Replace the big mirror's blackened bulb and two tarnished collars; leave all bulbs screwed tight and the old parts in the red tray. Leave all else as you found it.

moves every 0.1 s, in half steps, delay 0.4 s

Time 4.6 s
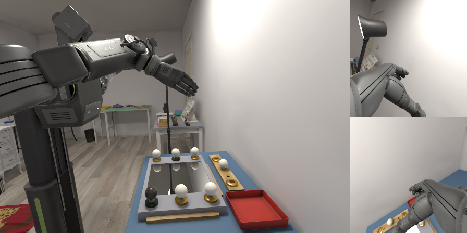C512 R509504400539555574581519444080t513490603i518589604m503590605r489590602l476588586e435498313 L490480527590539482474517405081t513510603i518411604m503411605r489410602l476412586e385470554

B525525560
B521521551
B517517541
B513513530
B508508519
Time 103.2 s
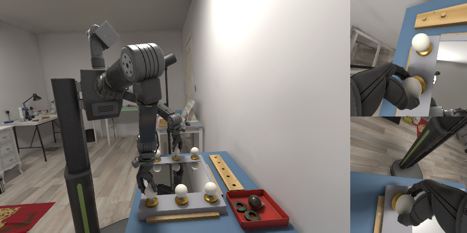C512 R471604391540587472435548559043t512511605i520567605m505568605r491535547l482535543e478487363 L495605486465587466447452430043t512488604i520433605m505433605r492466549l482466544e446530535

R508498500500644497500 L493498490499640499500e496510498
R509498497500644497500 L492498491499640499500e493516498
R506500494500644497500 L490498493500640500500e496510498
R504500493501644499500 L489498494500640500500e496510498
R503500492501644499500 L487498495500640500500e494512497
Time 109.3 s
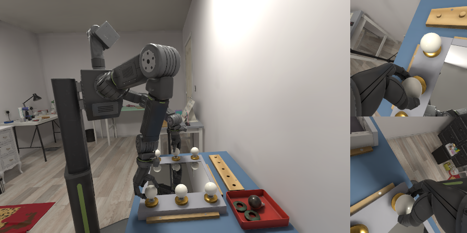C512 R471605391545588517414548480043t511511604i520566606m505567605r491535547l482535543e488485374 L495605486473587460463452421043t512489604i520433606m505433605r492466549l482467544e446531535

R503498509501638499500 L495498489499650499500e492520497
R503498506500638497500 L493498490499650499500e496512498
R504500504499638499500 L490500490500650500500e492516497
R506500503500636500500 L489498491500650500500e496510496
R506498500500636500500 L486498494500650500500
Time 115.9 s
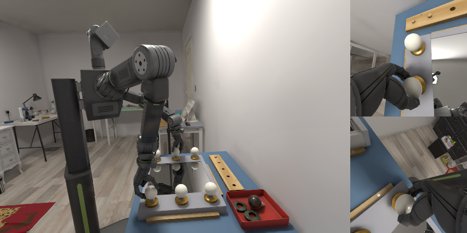C512 R471605391547588512413548491043t512512604i520567605m505567605r492534548l482534544e483486368 L495606486460587473435452441043t512489604i520433605m505433605r492466549l482467543e445532535

R504498504500646500500 L492498491499636499500e496508498
R506498503500646497500t504519496r500501499l500501499 L489498491500636500500e494512497
R506500503500646497500 L487498493500636500500e494512497
R506500500500644497500 L486500494500638500500e497506497
R506498497500644500500 L486498497500638500500
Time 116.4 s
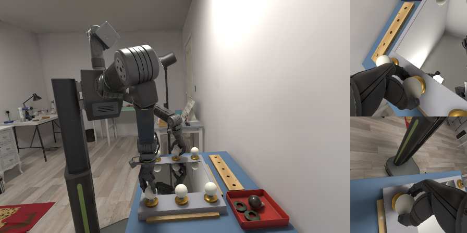C512 R471605392533588465449548571043t511512604i520567605m505567605r492534548l482534544e473489360 L496606486456587519415452522043t512489604i520433605m505433605r491465547l482465543e444535534

R504498496500644500500t503519497r499501500 L486498500500638500500
R503498494499646499500 L486498503500636500500t504480497r500499499
R502498493499646499500 L486498503499624501500
R500498492499644499500 L487498504499608501500
R497498491499632499500 L490498504500592500500
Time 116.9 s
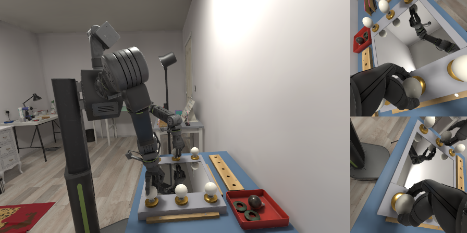C512 R472606392486587454537548579043t512512604i520567605m505567605r492535547l482535543e467491356 L495606485492587548473452583043t511489604i520433605m505433605r491465547l482465543e443537534

R496498493499612499500t503517498m499490498 L491498505500586500500e506490497
R494498494499578499500t501508499i500496500m500495499 L490498507500584500500e509486497
Rt500499500i500501500m501500500 L491498508500584500500
R496498501499496499500t500499500m501501500 L491498508500582500500
R496498504500454500500t500498500i500501500m500501500 L493498510501582501500t497480496m500508498
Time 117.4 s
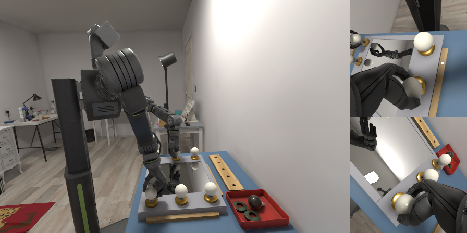C512 R472606391453587488587548508043t513512604i520567605m505567605r491536547l482535543e464492354 L495606485531588537546452575043t513489605i520434605m505434605r491464547l482465543e444536535

R496498507500416500500t500498500i500502500m500502500 L494498508501584501500
R494498508500386500500t500496500i500503500m500503500 L497498508501584501500t492480496i499508499
R494500508500366500500t500494500i500506500m500506500r500500501l500500502 L498500504500566500500
R493500507500360500500t500496500i500504500m500504500r500498505l500499502 Lt487482497m501510497
R493500504500380500500i500501500m500502500r500499504l501498505 L499500496500516500500
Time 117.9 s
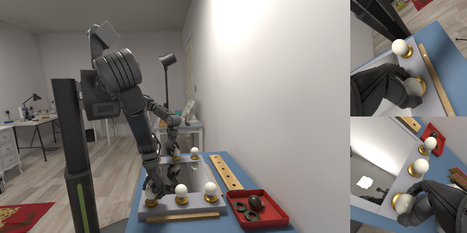C512 R472606391452588500587548486047t513510604i520570605m505570606r491536547l482535543e464493354 L495606485547587512580452536042t519489605i520434605m504434605r491464547l482465543e444533535

R494500503500410500500l500499503 Lt484483497i500507499
R494500500500436500500m500499500r500500502
R494498500500448500500l500500501 L497500494
R494498500500452500500r500500502
R496498501500452500500l501500501
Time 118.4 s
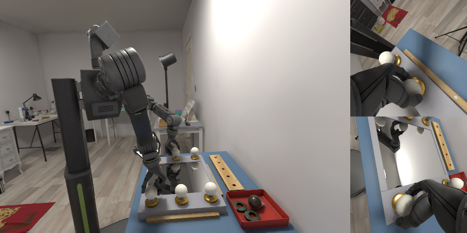C512 R471606392469587462565548559057t512505604i520575605m505575606r491534551l482534545e467492356 L494606487548587493588452501040t522486604i519435605m504434605r491464547l482465543e445532536

R494500500500452500500r500500502l501500501
R494500500500452500500l500500501
R493500498500454500500l500500501 Lt485482496i501506499m502511497
R493500498501454501500r500500501l500500501
R494498500501454501500
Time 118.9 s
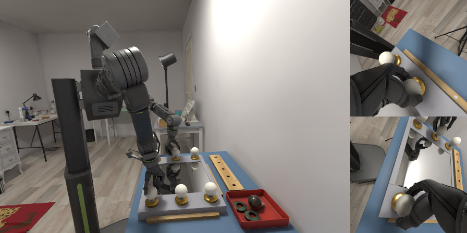C512 R471605392488587453535548580057t512505604i520574605m505574606r491534553l482533548e468491356 L494606487548587493588452501040t521487604i520435605m504434605r491464547l482465543e445532536

R497500500500500500500 L497498500500500500500
hold
hold
hold
R497498500 Li500504500m501511497
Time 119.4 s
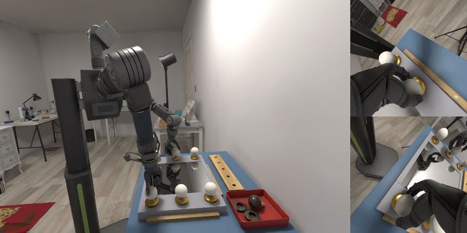C512 R471606392506588452503548588057t512505604i520574605m505574606r491534555l482533549e470490357 L494606486548587493588452501040t521487604i521435605m505434605r491464547l482465543e445532536

hold
hold
hold
R496498498500484500500
R494500500500456500500
R492500497500420500500
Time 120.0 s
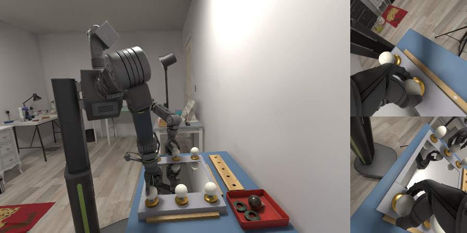C512 R471606392501587451512548587057t512505604i520574605m505574606r491534555l482533549e469491357 L494606487548587493588452502040t519487605i522435606m506433605r491464547l482465543e445532536

R490500496500390500500
R490500493500370500500
R490500493500360500500
R492500491500358500500
R492498491500358500500
R496498490500358500500
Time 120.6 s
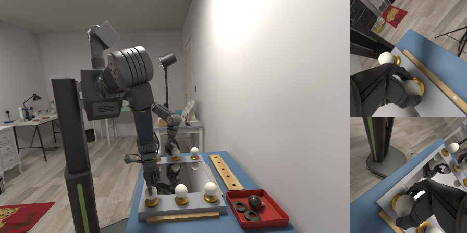C512 R471606392519587455479548585057t512505604i520574605m505574606r491534555l482533549e471490358 L494606487548587493588452502040t518487605i522436606m507433605r491464547l482465543e445532536

R497498491501358501500
R499500490500358500500
R500500492500358500500
R502500490500358500500
R503498492499358501500t500501500i500499500
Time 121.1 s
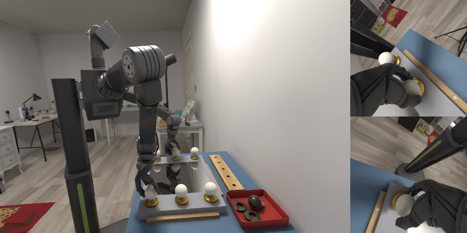C512 R471606391549587497414549517057t512505604i520574605m505574606r491534555l482533549e481487366 L494606487548587493588452502040t518487605i522436606m507433605r491464547l482465543e445532536

R503498494499368501500t500507500i500494500m500494500
R503498497500388500500t500511500i500489500m500488500e534504547
R503498500500422500500t500505500i500498500m500498499e518504527
R501498499500458500500t500509499i499497500m500497499r500500498l501500499
Rt501516498i499494499m500495498l501500498
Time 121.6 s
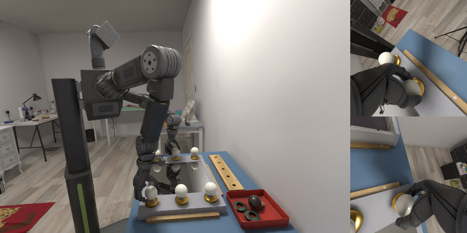C512 R471606391531587537435548441057t512505604i520574605m505574606r491534555l482533549e490486376 L494606487548587493588452502040t518487605i522436606m507433605r491464547l482465543e445532536

R499500499500496500500t501517497i499491499m500492498r500500498
Rt501518497i499489499m500490498r500500498l501500498
Rt501518497r500500498l500500498
R496498498500506500500r500500498
R494498500500530500500t501519497r500500498l500500498
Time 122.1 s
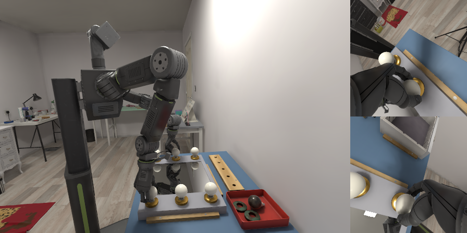C512 R471606391506588548475548416044t513512604i520568605m505568605r491534554l482533548e495487382 L494606487548587493588452502040t518487605i522436606m507433605r491464547l482465543e445532536

R492498500500560500500
R490500501499594499500r500500498l500501498
R490500504499616499500
R489500505500630500500r500501498
R490500507501634499500
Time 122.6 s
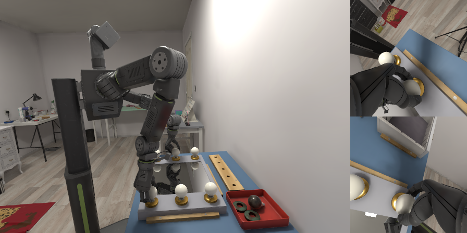C512 R471606391513588547464548420043t513512604i520567605m505567605r492534551l482533545e493487380 L494606487548587493588452502040t518486605i522436606m507433605r491464547l482465543e445532536

R493500507501636499500
R494500508500636500500r500501499l500501499
R496500510501636501500
R498500510501636501500
R500500508501636499500
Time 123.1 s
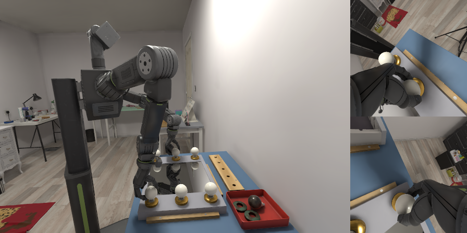C512 R471606391543587522417548471043t512512604i520567605m505567605r492535548l482534544e486487372 L494606487548587493588452502040t518487605i522436606m507433605r491464547l482465543e445532536

R501500507500636500500
R503500509500636500500
R506500506500636500500
R504500504501636499500
R506498503501632499500
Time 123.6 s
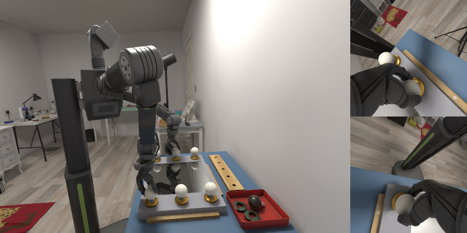C512 R471606392540587472436548560043t512512604i520567605m505567605r492536548l482535543e475489361 L494606487548587493588452502040t518487605i522436606m507433605r491464547l482465543e445532536

R506498500501618499500
R504500499501602499500
R504500499501590499500
R503500497500584500500
R503498497500584500500
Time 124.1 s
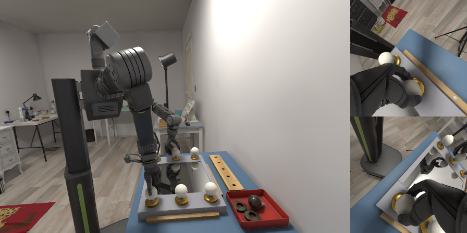C512 R471606392504587452506548588043t512512604i520567605m505567605r492536548l482535543e470491357 L494606487548587493588452502040t518487605i522436606m507433605r491464547l482465543e445532536

R503498497500584500500
R502498496500584500500t504519497m499492499r500501499
R502500496501582499500
R502498493500582497500
R500498494499578499500t509519497m500491498
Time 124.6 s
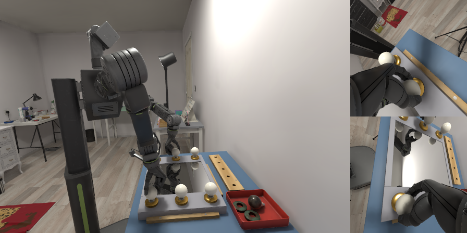C512 R472606392474587459558548566043t511512604i520567605m506568605r492536548l482535543e467492356 L494606487548587493588452502040t518487605i522436606m507433605r491464547l482465543e445532536

R500498497499554499500
R497498500500530500500t514518497
hold
Rt515519497m499492498
hold
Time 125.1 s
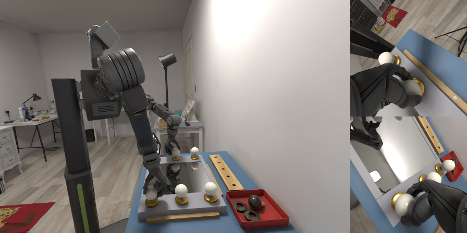C512 R472606391456588481585548522041t506513604i521567606m505567605r492536547l482535543e466492355 L494606487548587493588452502040t518487605i522436606m507433605r491464547l482465543e445532536

L497498500500500500500
hold
hold
Rt514519496i497489498
hold
L497498500500500500500
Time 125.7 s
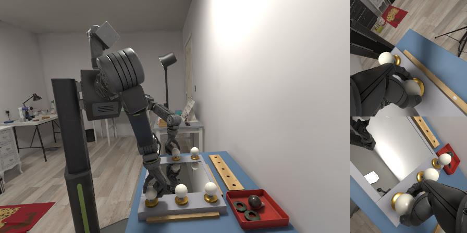C512 R472606391454588485586548516042t508513604i521567606m505567605r492536547l482535543e465492355 L494606488548587493588452502039t517486605i522437606m507433605r491464547l482465543e445532537

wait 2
Lt490484496i499501499
Rt512518497 Lt492485496
R497498503499500499500t506508499i499495499m499496499 L497498494t495493499i500501500m500506499
R497498503499498499500t500499500i500501500m500500501 L496500490t501500500i501500501m500500501
Rm500501500 L496498487t500501500i501499500m500499500
Rt500499500i500502500m500502500 L496498490501502499500t499501500i500498500m500498500
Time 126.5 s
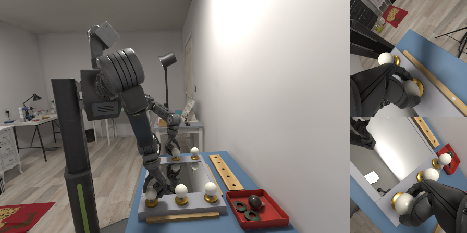C512 R472606391454588485586548516042t509513604i520567605m505567605r492536547l482535543e465492355 L495606488548587493588452502039t515486604i521437605m507432605r491464547l482465543e444532537

R499498501500502500500t501498500i500502500m500502499 Lt497501500i500498500m500498499
Rt501497500i500503500m500503500 Lt497502500i499497500m500497500
R503486503t502491500i500508500m500508500r500500502l500500502 L493486501t496508500i499489500m499492500r500500501l500501501
R507470504t503491500r500498505l500499503 L486468503t496515500i498484500m499487500r500502505l500502504
R514452506i499505500m501505500r500497505l501497504 L477450505500498500500m499490500r500501504l500501503
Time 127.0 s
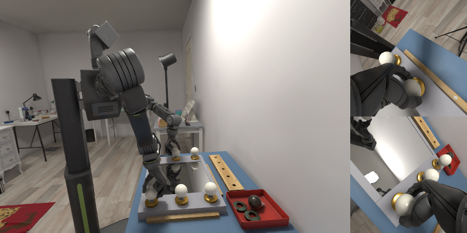C512 R472606391455588484586548517046t508510604i521570605m505569606r492536547l482535543e465492355 L494606487548587493588452501045t518490604i523434605m507430606r491464547l482465543e445532536

R517440506t502500501i499499500m501500500r500498505l501498504 L469440508501496501500t499506499i499494499m499496499r500502504l501502503
R517430492500500503500t501499501i499501500m500502500r500500503l500500503 L453442514504478507500r500501504l501501504e502462534
R515420472501502510500i500501500r500500502l500500502 L436450523510452516500t500499500i499500500r500501504e506440536
R511412448500502520500r500500502 L420458532512424527500r500500503e509418536
R510408432499502528500t501499500l500500501 L411460540513404537500e512398530
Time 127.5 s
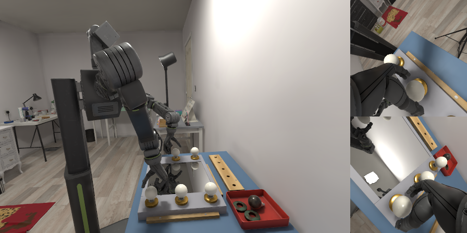C512 R474600392454588484586548516063t511501604i520577605m505577606r492534552l482533547e463487355 L491599487548587494588452502074t513504605i521418605m506418606r492465551l482467546e445529540

R512416428499502531500 L415460548510392543500e499410540
R513430435501504530500 L425460549506388547500e483442549
R511448451501504524500 L447460548499386548500e466480563
R505462465501502518500e486486503 L466458546492386546500e453498572
R499476476501500513500e487496498 L483460543488392542500e447508572
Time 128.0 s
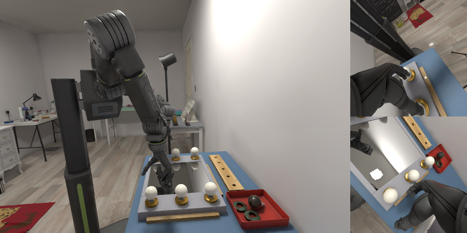C512 R477582381442580484579560515066t513500605i520578605m505579605r492534555l482533549e461465362 L476590494528594521583466543073t513503605i520418605m505419605r492466555l482468550e446513548

R499484484501500510500e494502497 L496464540484402535500e445510567
R497490491 L502472534482420528500e451512555
R499494496 L506478527485438519500
L507484519490458512500
L505488511493474507500
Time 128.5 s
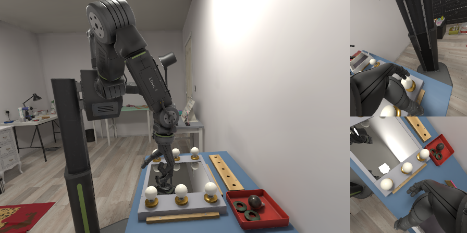C512 R478574374432572486570569514066t513500605i520578605m505579605r492534555l482533550e459460365 L467582503479596518533490594072t513503605i520418605m505419605r492466555l482468550e436510563

L503492506496486504500
hold
hold
L496500501500498500500
hold
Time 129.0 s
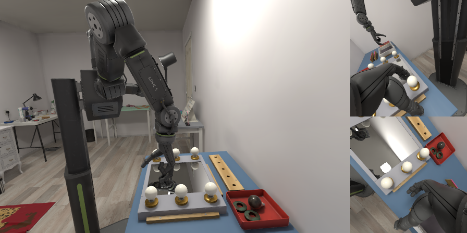C512 R479573373431571486569571514066t513500605i520578605m505579605r492534555l482533550e459460365 L468578507466594502503499600072t513503605i520418605m505419605r492466555l482468550e430512569

hold
hold
L499498501
R497498500
hold
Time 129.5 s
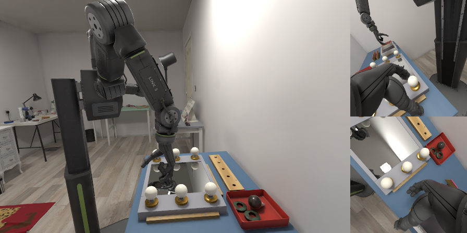C512 R479573373431571486569571514066t513500605i520578605m505579605r492534555l482533550e459460365 L468578507465594501500500600072t513503605i520418605m505419605r492466555l482468550e430512570

hold
hold
hold
hold
hold
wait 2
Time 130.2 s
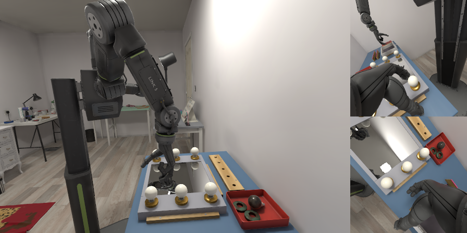C512 R479573373431571486569571514066t513500605i520578605m505579605r492534555l482533550e459460365 L468578507465594501500500600072t513503605i520418605m505419605r492466555l482468550e430512570

hold
hold
hold
hold
hold
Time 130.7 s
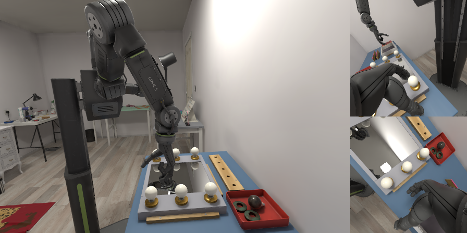C512 R479573373431571486569571514066t513500605i520578605m505579605r492534555l482533550e459460365 L468578507465594501500500600072t513503605i520418605m505419605r492466555l482468550e430512570

done
